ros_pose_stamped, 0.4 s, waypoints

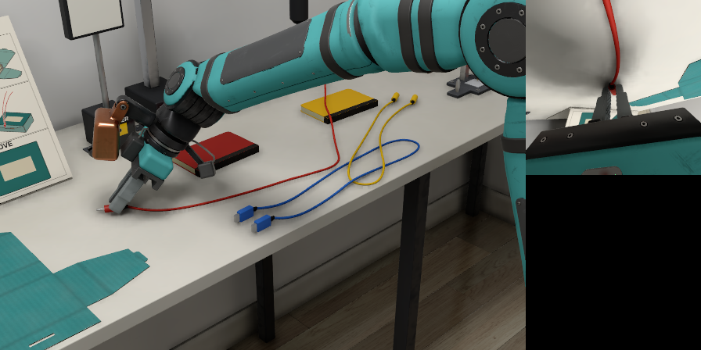R 788 244 18, 28 58 -77, -90 44 0, 11. Camera -158 626 600, 72 -51 -48, -59 -80 -3
pose: {position: {x: 0.7881, y: 0.2440, z: 0.0177}, orientation: {x: -0.497, y: 0.798, z: 0.181, w: 0.289}}
gripper: {position: 0.0111}

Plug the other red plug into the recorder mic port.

pose: {position: {x: 0.7916, y: 0.2168, z: 0.0692}, orientation: {x: -0.476, y: 0.811, z: 0.173, w: 0.293}}
gripper: {position: 0.0000}
